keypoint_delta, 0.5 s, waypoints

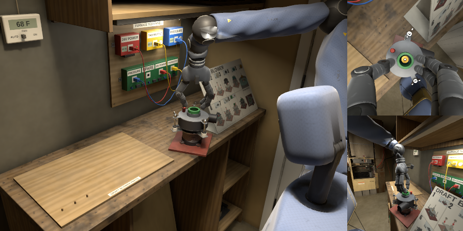R 102 460 1119, 3 97 23, 100 -3 2, 50, tips 0 -37 177, 15 35 178, -15 36 178. Base. Camera 654, 2 42 91, 100 -4 0

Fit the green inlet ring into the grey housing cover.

R474494491521498494458506478t500518500i500484500m500482500 B500500500
